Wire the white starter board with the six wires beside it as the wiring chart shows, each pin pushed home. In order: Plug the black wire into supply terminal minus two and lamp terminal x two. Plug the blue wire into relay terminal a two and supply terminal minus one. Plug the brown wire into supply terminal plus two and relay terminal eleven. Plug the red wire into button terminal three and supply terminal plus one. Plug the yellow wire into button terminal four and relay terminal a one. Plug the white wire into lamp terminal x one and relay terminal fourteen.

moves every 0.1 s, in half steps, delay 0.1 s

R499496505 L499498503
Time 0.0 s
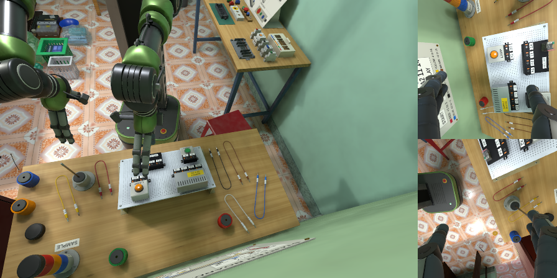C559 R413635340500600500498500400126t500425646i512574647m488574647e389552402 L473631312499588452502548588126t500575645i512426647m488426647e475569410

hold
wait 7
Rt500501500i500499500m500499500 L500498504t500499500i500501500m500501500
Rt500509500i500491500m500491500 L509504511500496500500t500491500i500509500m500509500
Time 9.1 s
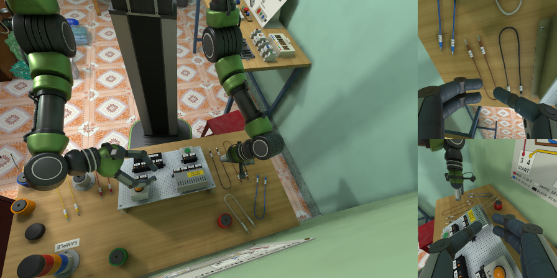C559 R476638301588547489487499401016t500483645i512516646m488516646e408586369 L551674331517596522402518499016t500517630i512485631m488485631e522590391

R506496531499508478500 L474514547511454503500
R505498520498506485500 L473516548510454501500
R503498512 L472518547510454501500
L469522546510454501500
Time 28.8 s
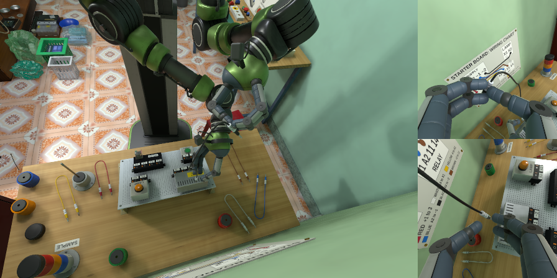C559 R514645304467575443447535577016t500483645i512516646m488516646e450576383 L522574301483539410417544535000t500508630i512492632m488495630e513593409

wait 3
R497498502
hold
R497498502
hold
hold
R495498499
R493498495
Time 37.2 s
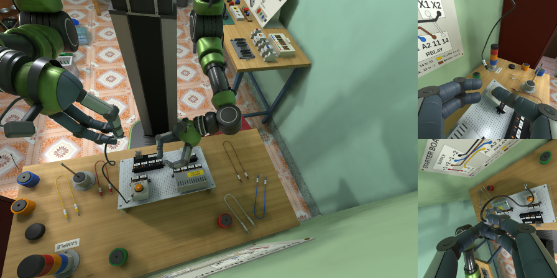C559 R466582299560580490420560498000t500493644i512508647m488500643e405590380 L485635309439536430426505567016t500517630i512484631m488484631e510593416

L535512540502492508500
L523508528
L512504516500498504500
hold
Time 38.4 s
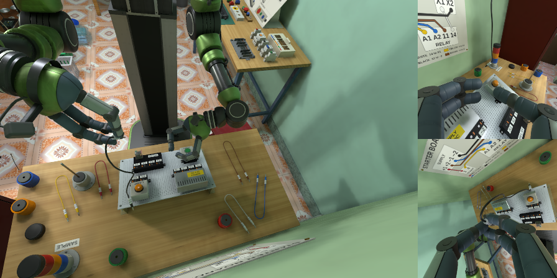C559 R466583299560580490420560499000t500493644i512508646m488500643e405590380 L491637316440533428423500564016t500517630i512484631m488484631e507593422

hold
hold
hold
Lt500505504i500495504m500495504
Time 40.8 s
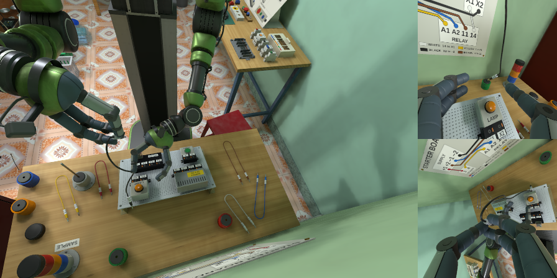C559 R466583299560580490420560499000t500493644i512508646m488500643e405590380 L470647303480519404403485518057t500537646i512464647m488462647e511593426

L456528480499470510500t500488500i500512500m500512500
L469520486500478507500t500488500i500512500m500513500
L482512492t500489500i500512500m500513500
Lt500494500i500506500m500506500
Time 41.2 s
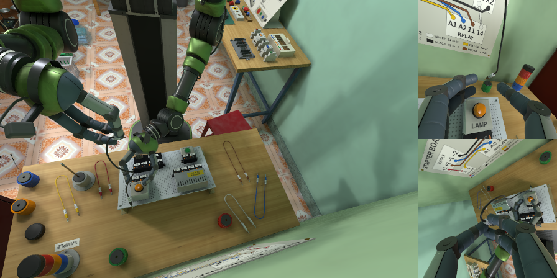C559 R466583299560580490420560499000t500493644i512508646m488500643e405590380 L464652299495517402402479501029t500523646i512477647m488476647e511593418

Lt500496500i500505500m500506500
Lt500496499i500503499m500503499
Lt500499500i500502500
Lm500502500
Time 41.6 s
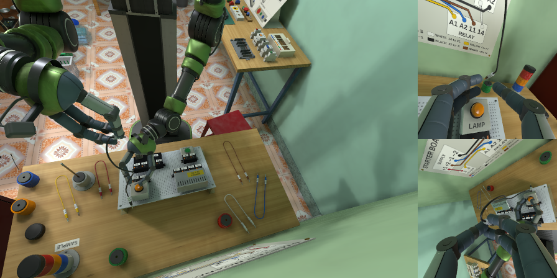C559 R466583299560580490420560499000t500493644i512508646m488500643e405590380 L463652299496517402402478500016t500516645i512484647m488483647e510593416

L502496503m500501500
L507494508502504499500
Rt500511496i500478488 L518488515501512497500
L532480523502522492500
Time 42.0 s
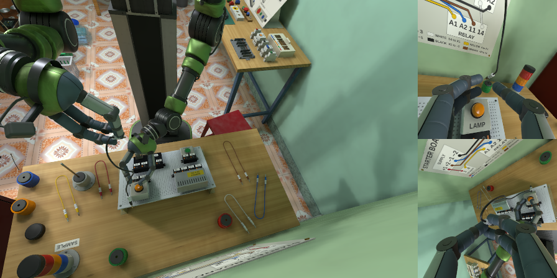C559 R466583299560580490420560499000t500493644i512508646m488500643e405590380 L463652300495518402402479501016t500517646i512484647m488484647e511593417

L546474531502532487500
L555470535503538485500
L561470536504542484500
L562472538506544483500
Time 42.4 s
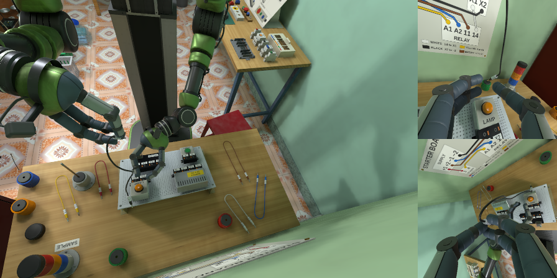C559 R466583299560580490420560499000t500492645i512507646m488499643e405590380 L470647304479519404403484518016t500517646i512484647m488484647e512593425

L562472538508544482500
L561470536508544482500
L560470535508542482500
L557470534506540483500
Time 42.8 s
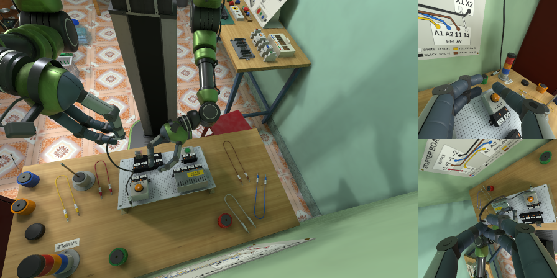C559 R466583299560580490420560499000t500492645i512507646m488499643e405590380 L480643310458525413409493541016t500517646i512484647m488484647e508592429

L552474530505536485500
L542476524503532489500
L533480518502524492500
L521484513500518493500
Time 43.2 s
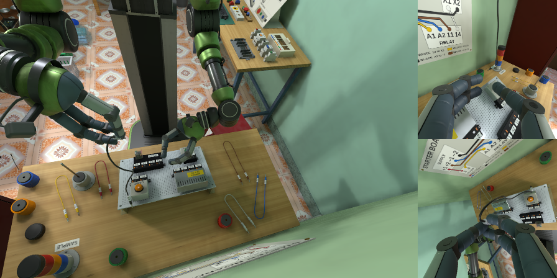C559 R466583299560580490420560499000t500492645i512507646m488499643e405590380 L488639315444532423419498558016t500517646i512484647m488484647e507593425

L514490508500512496500
L506494506
hold
hold
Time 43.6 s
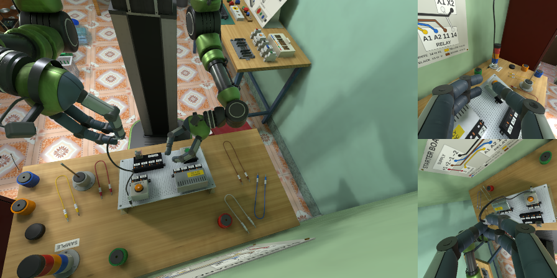C559 R466583299560580490420560499000t500492645i512507646m488499643e405590380 L491637316440533427423500564016t500517646i512484647m488484647e507593422

hold
L489502497500494500500
L478510490499486503500
L459520482497474506500
Rt500513494i500480489 L445528474496464509500
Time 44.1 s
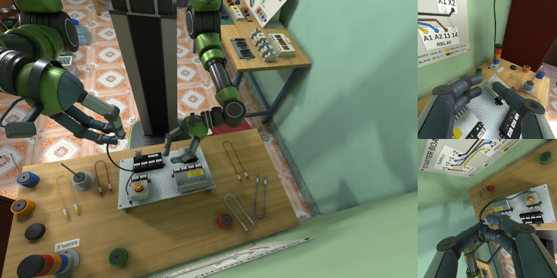C559 R466583299560580490420560499000t500492645i512507646m488499643e405590380 L489638315443533425420499560016t500517646i512484647m488484647e507593423

L436532470494456510500
L432534468495454512500
L431536466495452512500
L430536464495452512500
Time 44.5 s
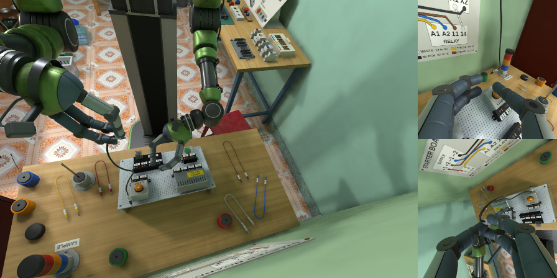C559 R466583299560580490420560499000t500492645i512507646m488499643e405590380 L479643309460528413409495540016t500517646i512484647m488484647e508592428

L430538464495452512500
L431538466495452512500
L435536468497456511500
L441536474498462508500
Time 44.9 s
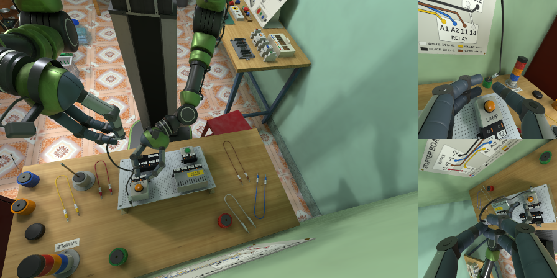C559 R466583299560580490420560499000t500492645i512507646m488499643e405590380 L468649302484522404402489514016t500517646i512484647m488484647e512593426

L454528481500472504500
L468522489500480504500
L484512496501488502500
L493504500
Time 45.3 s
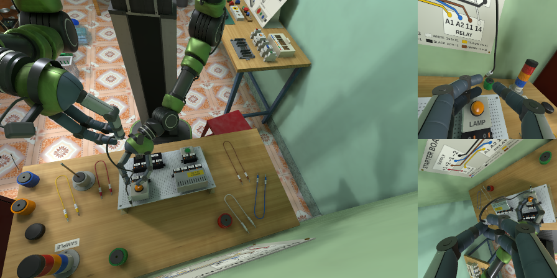C559 R466583299560580490420560499000t500492645i512507646m488499643e405590380 L461653299498522402401486498016t500517646i512484647m488484647e511593417

hold
hold
hold
hold
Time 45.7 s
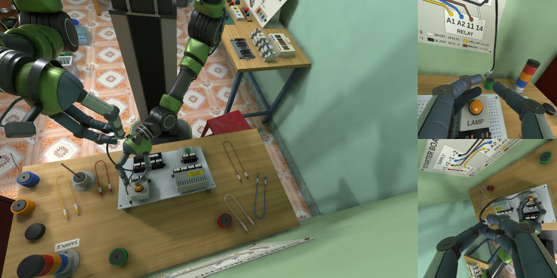C559 R466583299560580490420560499000t500492645i512507646m488499643e405590380 L461654299500522402401486497016t500517646i512484647m488484647e510593416

L499502491500500507500
L499504482498500513500
L498508469496502521500
L497508463495502526500
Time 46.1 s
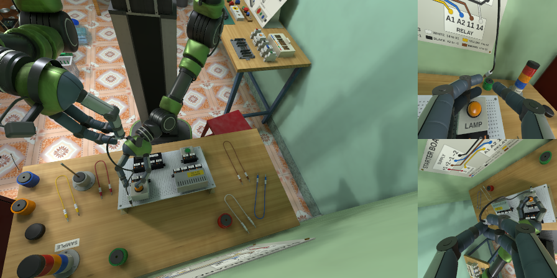C559 R466583299560580490420560499000t500492645i512507646m488499643e405590380 L460654297499522402402482497016t500517646i512484647m488484647e509593414

L498506464495502524500
L499504475497500518500
L499502487497500511500
hold
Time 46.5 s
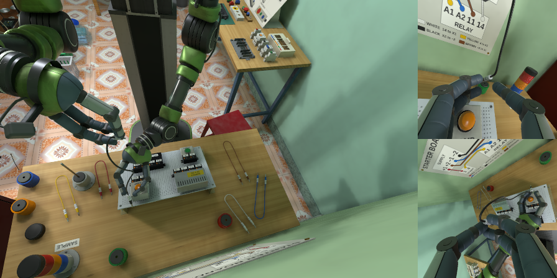C559 R466583299560580490420560499000t500492645i512507646m488499643e405590380 L460656291496519402405469498016t500517646i512484647m488484647e506593406

hold
hold
hold
hold
L501500497
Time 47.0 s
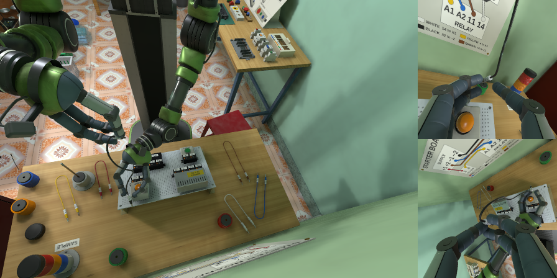C559 R466583299560580490420560499000t500492645i512507646m488499643e405590380 L460656291495518402405468499016t500517646i512484647m488484647e505593404

L500500493
L500500488502500499500
L499500487
L497498488
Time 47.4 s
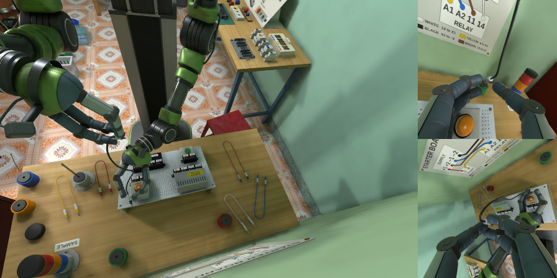C559 R466583299560580490420560499000t500492645i512507646m488499643e405590380 L460656289495519402405468498016t500517646i512484647m488484647e504592403

L497498490
hold
L500500500
hold
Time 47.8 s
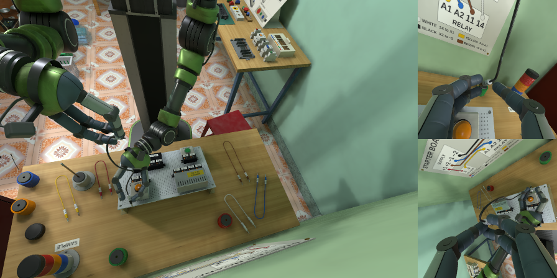C559 R466583299560580490420560499000t500492645i512507646m488499643e405590380 L459656288495519402405468498016t500517646i512484647m488484647e504592401

Lt500495500i500505500m500504500
Li500506500m500505500
Lt500495500m500505500
Lt500495500i500506500m500505500
Lt500495500i500506500m500505500
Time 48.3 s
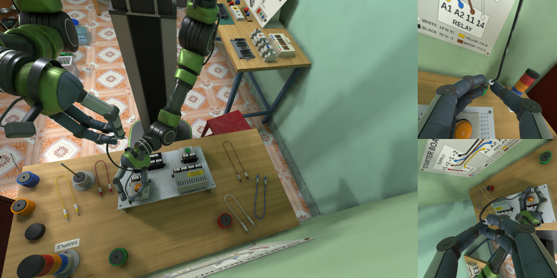C559 R466583299560580490420560499000t500492645i512507646m488499643e405590380 L459656288495519402405468498007t500512646i512489647m488488647e504592401

Lt500494500i500506500m500505500
Lt500500499i500501499m500505500
Lt500495498i500506497m500502499
Lt500489494i500512494m500506496
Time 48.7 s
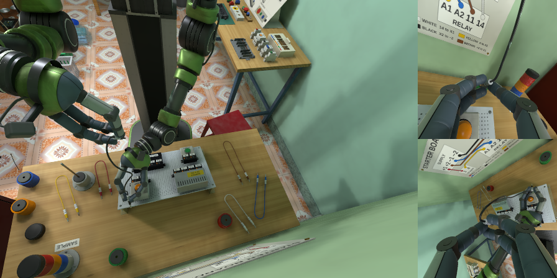C559 R466583299560580490420560499000t500492645i512507646m488499643e405590380 L459656288495519402405468498000t500509646i512490648m488493647e504592401

Lt500482491i500517492m500511494
Lt500483490i500518491m500511494
Lt500485492i500519491m500508496
Lt500486493
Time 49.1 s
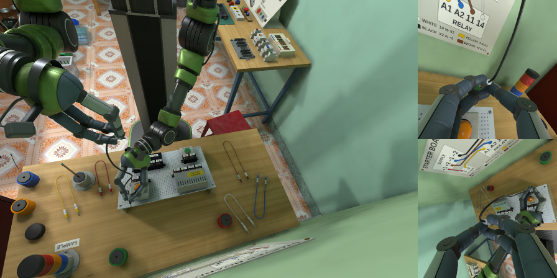C559 R466583299560580490420560499000t500492645i512507646m488499643e405590380 L459656288495519402405468498000t500505644i512490647m488498644e504592401

Lt500487494
hold
hold
R497512502496500500500 L505494504
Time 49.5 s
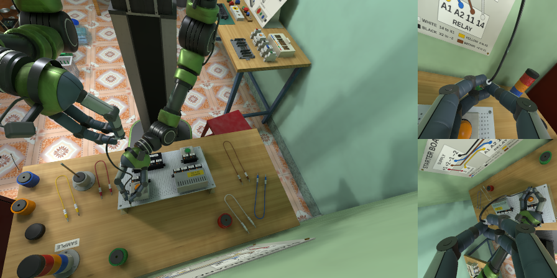C559 R466583299560580490420560499000t500492645i512507646m488499643e405590380 L459656288495519402405468498000t500505644i512490648m488499643e504592401

R493528500489500502500 L510490508
R485556497479502503500 L519482517501498502500i500520490
R478578494468502505500 L528476528502498503500
R474598495459504505500 L539474540506496506500
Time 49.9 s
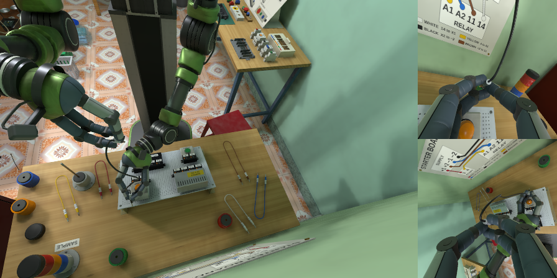C559 R465586299559579486420559496000t500492645i512507646m488499643e404591383 L461655288496519402405468498000t500505644i512490648m488499643e505592403

R469608495456504507500 L548476551507494505500
R467614496454504508500 L552482562510494506500
R466616494454504508500 L554490568512494505500
R467614496452504509500 L554496573512494505500
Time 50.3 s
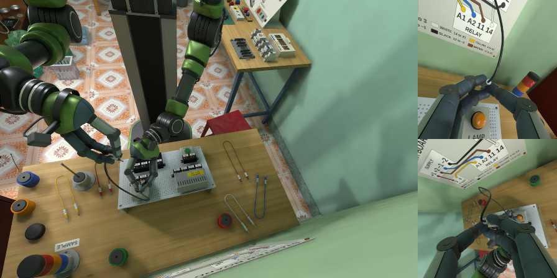C559 R460603297556576466417554484000t500492645i512507646m488499643e402593395 L468651296498524403406466494000t500505644i512490648m488499643e510593416

R466614497452506509500 L552500574514494504500
R465612500453506511500 L551500575514494504500
R466608501454506513500 L551500575514492504500
R466606501454508513500 L551498575512492505500
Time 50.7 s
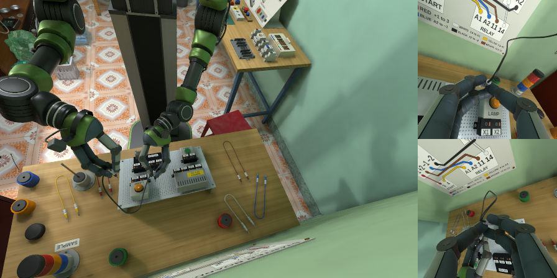C559 R454622295551567446414544473000t500492645i512507646m488499643e400593407 L477651307500531405407464488000t500505644i512490648m488499643e515592431

R467604503454508513500 L549498571512492505500t500488494i500521489
R466604506453508516500 L543504565511492503500
R467600507455508517500 L538512557511494503500
R468592509459508517500 L531524542510494501500
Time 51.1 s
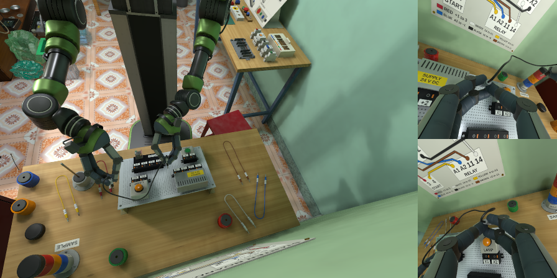C559 R449640295544554428410529468000t500492645i512507646m488499643e399593412 L485652319503538408409463482000t500505644i512491647m488499643e517589443

R470584508462508515500 L524532525507496500500
R475568508469508514500 L515534510
R480556505475506512500 L510532501503498501500
R486538504480504509500 L505524497
